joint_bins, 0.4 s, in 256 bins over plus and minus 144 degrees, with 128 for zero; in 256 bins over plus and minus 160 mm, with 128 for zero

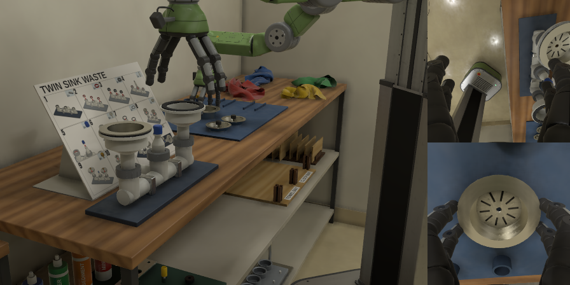R joints 49 18 13 59 144 110 54, 396 -557 42, -1 0 -100, 75 66 0, 103, tips 18 -60 147, 18 59 148, -18 60 148, -18 -59 147. L joints 7 50 25 34 126 140 -112, 680 268 309, 0 0 -100, 62 -78 0, 126, tips 18 74 147, 18 -74 147, -18 -74 147, -18 74 147. Torso joints 827. Base. Camera 909 1202 492, -28 -91 -31, -96 29 0

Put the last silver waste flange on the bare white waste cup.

128 128 128 128 128 128 128 175 128 130 129 128 126 128 128 127 128 128 130 128 128 128 128 128 128 128 128 255 128 128 128 128 128 128 128 128 128 128 128 128 128 128 128 128
